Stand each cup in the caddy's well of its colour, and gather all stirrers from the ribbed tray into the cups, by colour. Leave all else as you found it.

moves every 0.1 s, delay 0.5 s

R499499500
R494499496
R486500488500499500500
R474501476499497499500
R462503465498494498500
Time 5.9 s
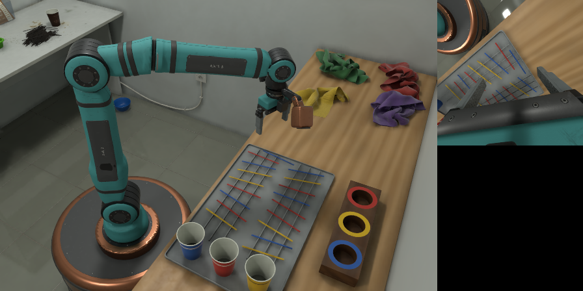C542 R544705498500600500579500561110

R455504457497489497500
R450505452495483496500
R450505450494479494500
R450505450493477492500
R450504450493477491500
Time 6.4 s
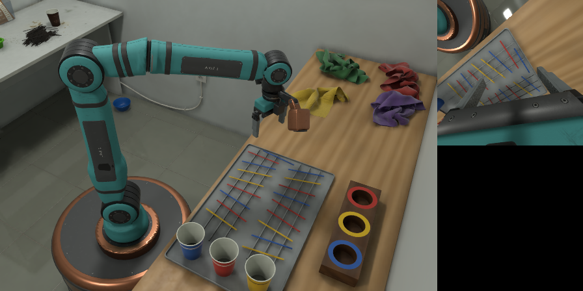C542 R540706494500600500578500563110

R449504449492478489500
R448505448492480487500
R448505447491483485500
R451504449492486484500
R454503452492490484500
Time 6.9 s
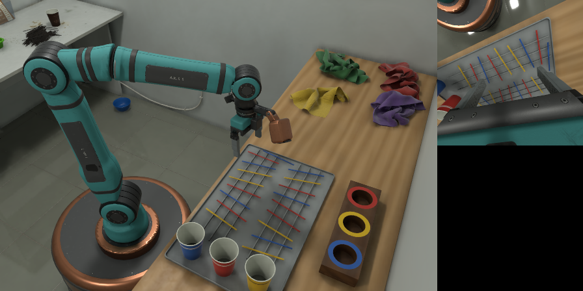C542 R521708474509599495560499580110

R458503456492492484500
R463502461493495484500
R466502465493497484500
R469501467494499485500
R471501468494500485500
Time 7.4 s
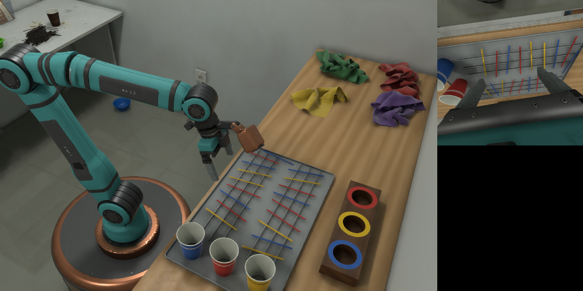C542 R499711451532594489535499594110

R474501469495501486500
R475501471495501486500
R476501471495502487500
R475501470495502487500
R475502470495502487500
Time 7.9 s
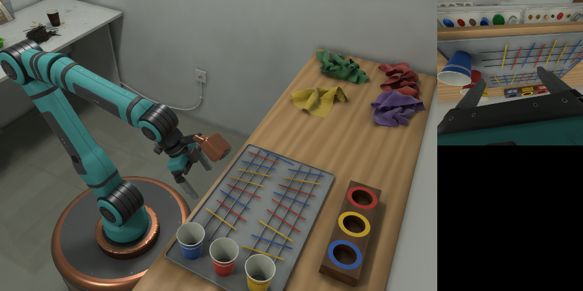C542 R485712436552584484530500595110

R475502469495502488500
R475504467496502489500
R474506464496502490500
R475509462497502492500
R483512465498502495500
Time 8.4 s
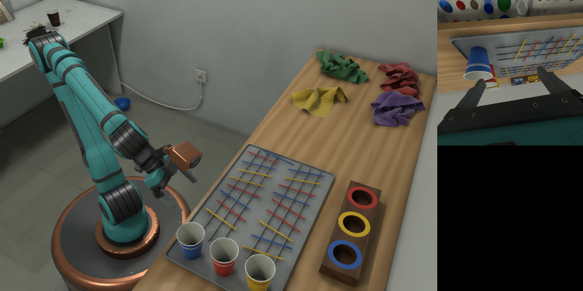C542 R476712425566572479531500595110

R491513471499501497500
R497510481
hold
hold
hold
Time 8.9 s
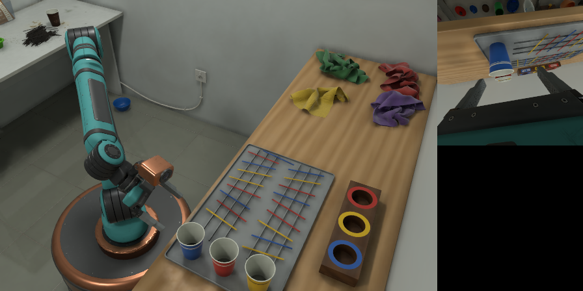C542 R466715411575560473533500594110

hold
hold
hold
hold
R500498501
hold
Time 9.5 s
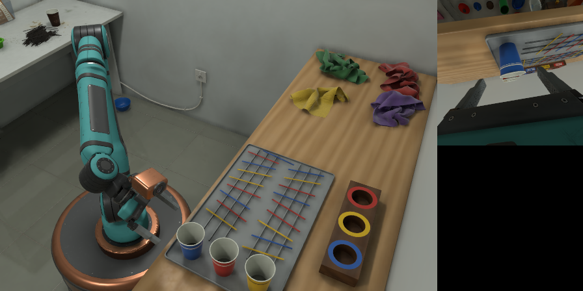C542 R465718405576559473534500594110

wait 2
R508506497500500500479
R518514493
R529522489
R535527487
R536527487
R532525488
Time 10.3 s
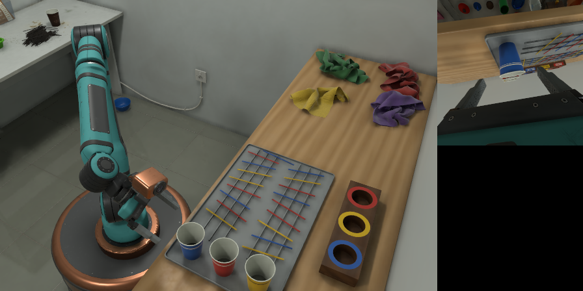C542 R465718405576559473534500594098

R526519491
R519514494
R511508497
hold
hold
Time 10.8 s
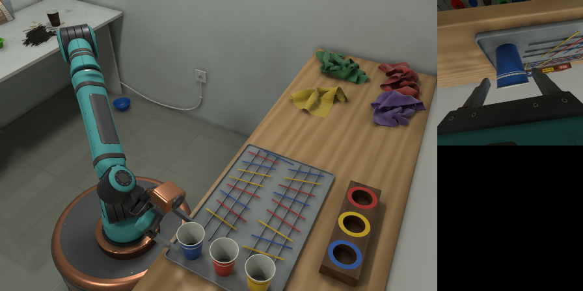C542 R477727401576559473534500594089

R500499500
hold
hold
R500499501500500500497
R499499501500500500496
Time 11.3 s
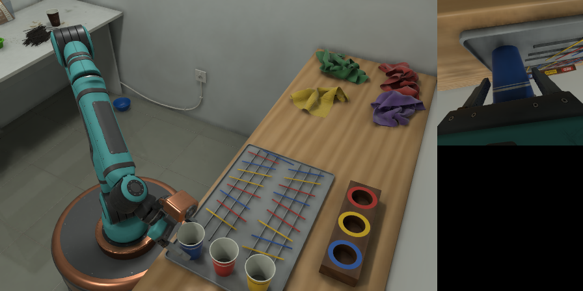C542 R483732399576559473534500594089

hold
R499499500500500500497
hold
R500499500500500500497
hold
R500499501500500500497
hold
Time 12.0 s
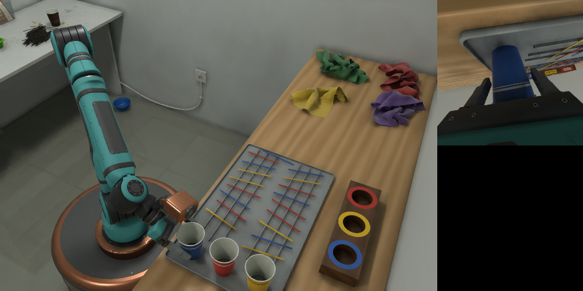C542 R483732399576559473534500594082

R499499501500500500497
hold
R499499501500500500497
hold
R500499500499500500497
